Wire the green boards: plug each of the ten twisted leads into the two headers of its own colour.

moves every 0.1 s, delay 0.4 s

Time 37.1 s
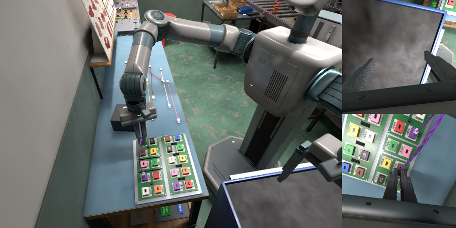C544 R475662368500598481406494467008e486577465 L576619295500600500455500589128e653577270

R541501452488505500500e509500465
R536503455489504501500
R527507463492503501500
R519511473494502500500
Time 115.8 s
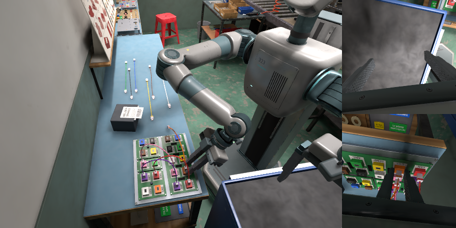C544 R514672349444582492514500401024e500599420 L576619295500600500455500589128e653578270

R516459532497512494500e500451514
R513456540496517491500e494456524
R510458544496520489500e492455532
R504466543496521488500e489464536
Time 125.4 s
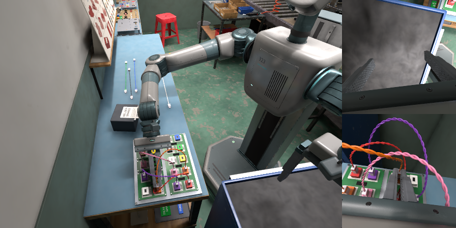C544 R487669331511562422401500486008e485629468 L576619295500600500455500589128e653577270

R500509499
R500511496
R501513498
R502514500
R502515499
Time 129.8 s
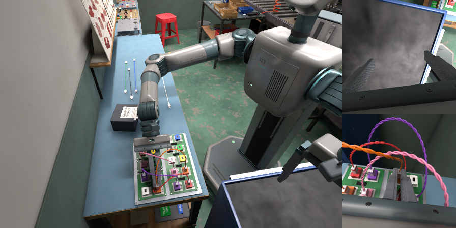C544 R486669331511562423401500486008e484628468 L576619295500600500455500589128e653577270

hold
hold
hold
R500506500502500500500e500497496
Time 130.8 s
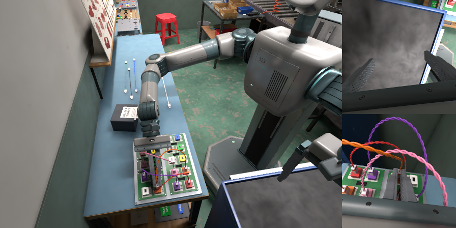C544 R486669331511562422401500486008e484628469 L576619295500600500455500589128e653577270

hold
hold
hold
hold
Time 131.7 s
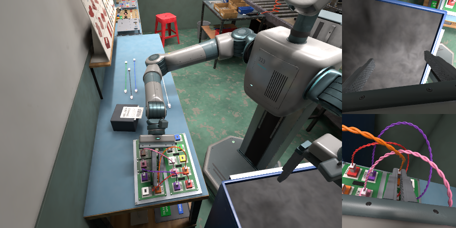C544 R487667330502554416402483487008e485630473 L576619295500600500455500589128e653577270

R503505505501500499500
R502504505504500496500
R501504504508500491500
R499503502510500489500
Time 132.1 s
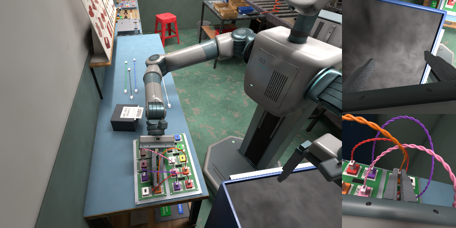C544 R487669331502554416402483486008e485631473 L576619295500600500455500589128e653577270

R499504502511500488500
R499505501508500491500
R499507501
R500508500503500498500e501499492
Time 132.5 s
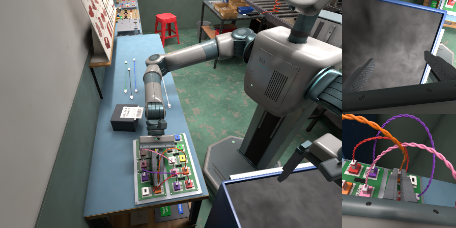C544 R487669331505557418402489486008e484629471 L576619295500600500455500589128e653577270

R499509500e501500494
Re500498495
hold
hold
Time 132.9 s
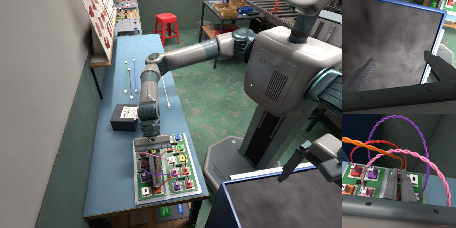C544 R486669331511562422401499485008e484627469 L576619295500600500455500589128e653577270

hold
hold
R501511500
R501514499502501501500
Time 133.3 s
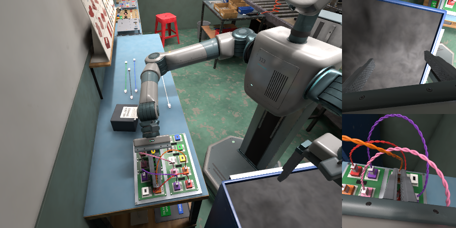C544 R486670331512562423401500485008e484626468 L576619295500600500455500589128e653577270

R502515498
R501514498503500500500
R501509500502500499500
R501504501500500499500
R501501502
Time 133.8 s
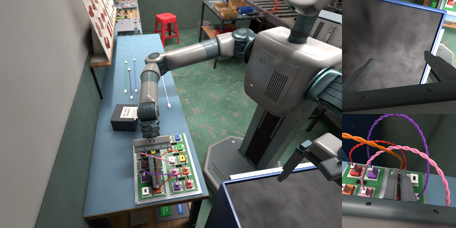C544 R486671331511563423401499486008e484626468 L576619295500600500455500589128e653577270

R501499502
R501498502
R501498502499499500500
hold
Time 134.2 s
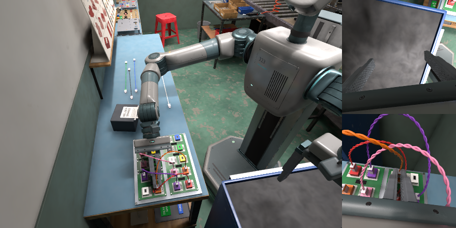C544 R486671331511563423401500486008e484627468 L576619295500600500455500589128e653578270

hold
hold
R501498501500500499513
hold
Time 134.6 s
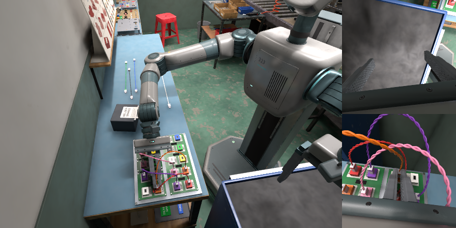C544 R486671331511563423401500486008e484627468 L576619294500600500455500589128e653577270

hold
hold
R500500502
R500497505
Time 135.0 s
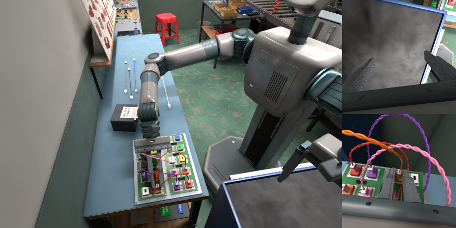C544 R487670331511563423401500485021e484626468 L576619295500600500455500589128e653577270

R499494509
R498486518
R496478527
R494469538
R493463546
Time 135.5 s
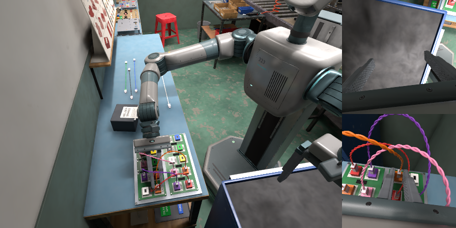C544 R487670332512563423401500485021e484626469 L576619295500600500455500589128e653577270

R493460550
R493461551500500500506
R493465551
R493473553
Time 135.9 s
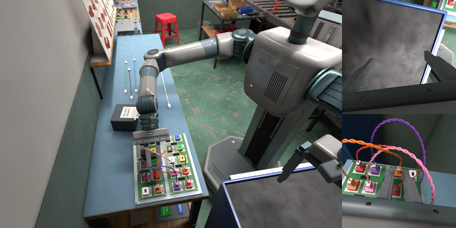C544 R485663340512562423401500485021e482622480 L576619294500600500455500589128e653577270

R493484557499500500500e508495555
R493495562e512500559
R494504565e516505562
R494509566499499499500e520507563
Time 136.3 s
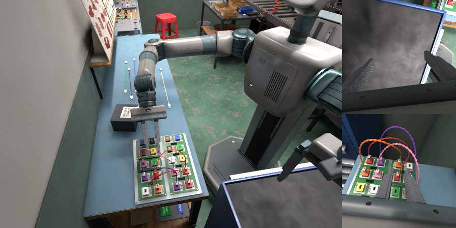C544 R483651357511562423401500486027e483616496 L576619295500600500455500589128e653578270

R494511566499499499500e523506562
R494511567
R495511567499500500500
R496511567498500500500
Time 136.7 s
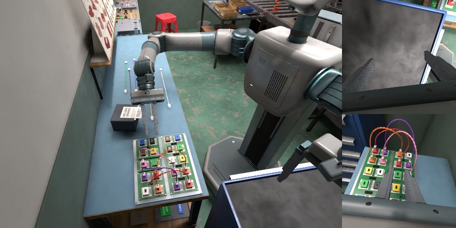C544 R481649378511562422401500486027e488617517 L576619295500600500455500589128e653577270

R499511566
R504510565
R512511563499500499500
R520513561
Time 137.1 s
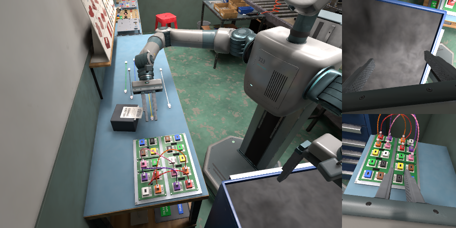C544 R479653401511560421401500486027e499618538 L576619295500600500455500589128e653577270

R526515560
R529516559499499500500
R530516558
R530517556
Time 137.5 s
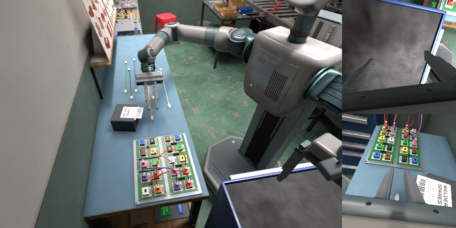C544 R481657423511559420401500486027e513616556 L576619295500600500455500589128e653577270

R526519546
R522520534
R515519518500500499500
R509515507
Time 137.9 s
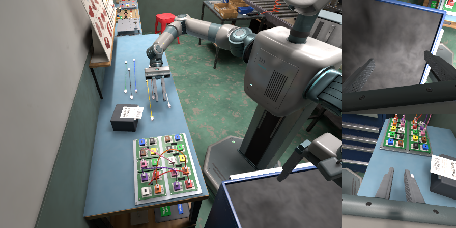C544 R491663443511558419401500486027e530609570 L576619295500600500455500589128e653577270

R504510501
hold
hold
hold
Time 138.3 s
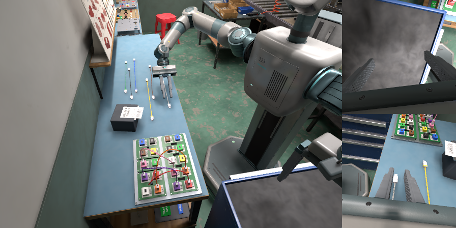C544 R498670453511557419401500486027e537605574 L576619295500600500455500589128e653577270

hold
hold
R501499499
hold
hold
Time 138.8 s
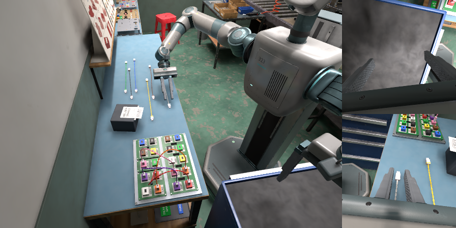C544 R498672453512558419401500486027e537606574 L576619295500600500455500589128e653577270

hold
R501502498
R502506497
R502512495500499501500
R502516494
R502516494
R502514495
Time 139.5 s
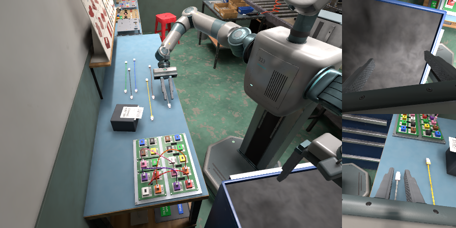C544 R498672453512558419401500486027e536606574 L576619295500600500455500589128e653577270

R501510497
R501506498
hold
hold
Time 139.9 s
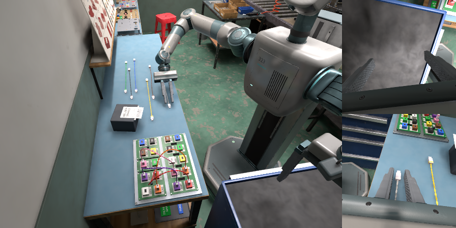C544 R499677451512558419401500485027e533609572 L576619295500600500455500589128e653577270

hold
R501500500500500500473
hold
hold
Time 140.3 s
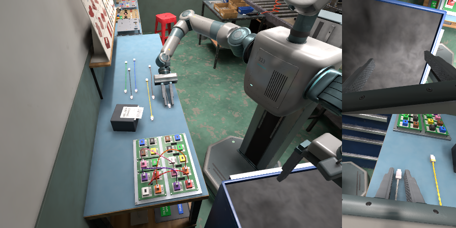C544 R499679450512558419401500485027e533610572 L576619295500600500455500589128e653577270

hold
hold
hold
R500495500
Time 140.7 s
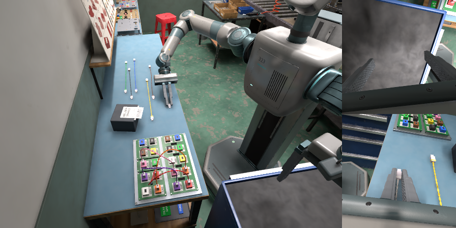C544 R499679450512558419401500485013e533610572 L576619295500600500455500589128e653577270

R499489499
R494480494501499502500
R489474486502497504500
R479470475503495507500
R473470467505494510500e466513474
R473474462506493512500e461512469
R480479462507492514500
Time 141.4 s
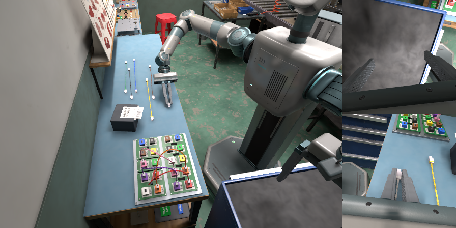C544 R498676449512558420401499485013e532610571 L576619295500600500455500589128e653577270

R491485464508491516500
R501490467509490518500
R507493469510490519500
R510494470510490519500
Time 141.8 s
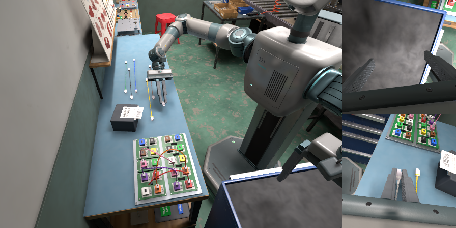C544 R489666438511564424403489477013e520614562 L575619295500600500455500589128e653577270

R511495470510490519500
R511495470510489518500
R511495470510489518500
R511495470510489518500
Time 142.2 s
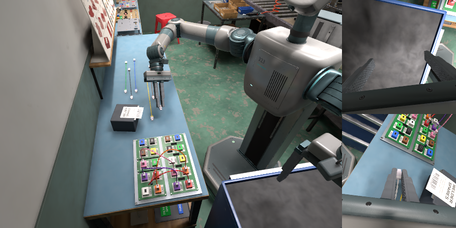C544 R488663427506574433411474463013e509615552 L576619295500600500455500589128e653577270

R511495470510489519500
R511495470510489519500
R511495470510489519500
R511495471510489519500
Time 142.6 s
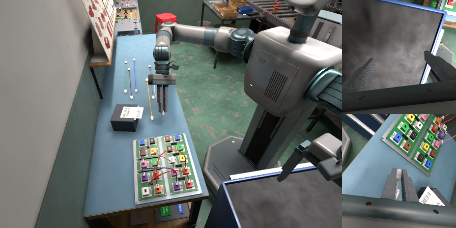C544 R492662416497582443423462449013e498615537 L576619295500600500455500589128e653577270

R511495471510489518500
R512495471510489518500e482485438
R511495470510489519500
R511495470510489519500
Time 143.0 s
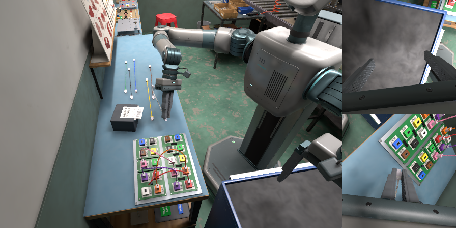C544 R495661406485587452440454434013e488613518 L576619295500600500455500589128e653577270

R511495471510489519500
R511495471510489518500
R511495471510489518500
R511495471510489518500
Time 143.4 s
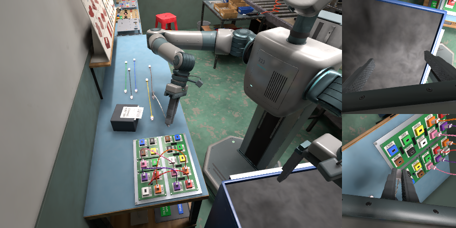C544 R498659395472587460460452422013e482608496 L576619295500600500455500589128e653578271

R511495471510489519500
R511496471510489519500
R511495471510489519500
R511495472510489518500e516473444
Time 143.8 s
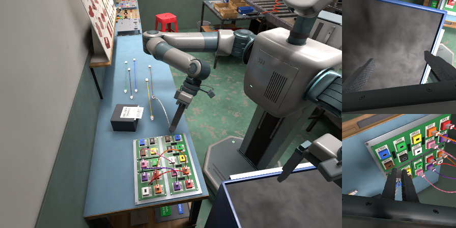C544 R501658385458585467481456412013e482602474 L576619295500600500455500589128e653578271

R509497474510490514500e517468452
R506500477510491508500e514472466
R500506481511493499500
R495510484512495491500
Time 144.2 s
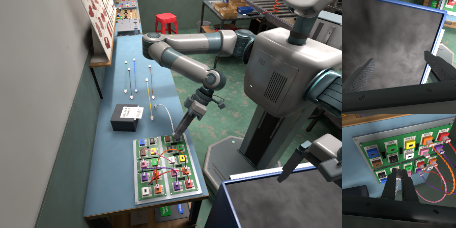C544 R505657374445578471502466406013e485596453 L576619295500600500455500589128e653578271

R492514486513497486500
R492516487512497485500
R492519490509498488500
R493520493506499491500
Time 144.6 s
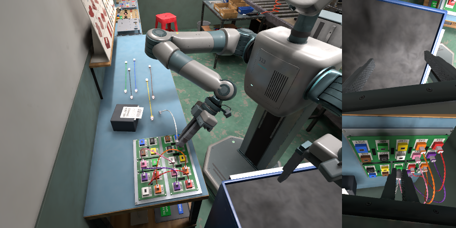C544 R506658366441577475514479403013e489589444 L576619295500600500455500589128e653577270

R494517496
R496513499
R498507500
R499503501
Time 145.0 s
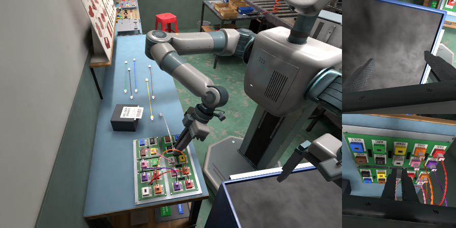C544 R503664362455588485514490401013e489592444 L576619295500600500455500589128e653577270

hold
hold
hold
hold
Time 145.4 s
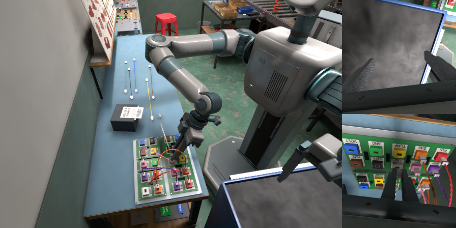C544 R501668361458590486513491401013e488595443 L576619295500600500455500589128e653577270

hold
R500498502
hold
hold
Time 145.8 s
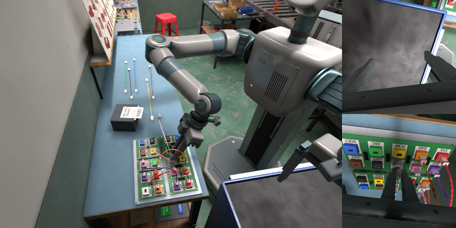C544 R501668361458590486513491401013e488595443 L576619295500600500455500589128e653577270

R501499502
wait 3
R499502501
R498505501
R498508501501499500500
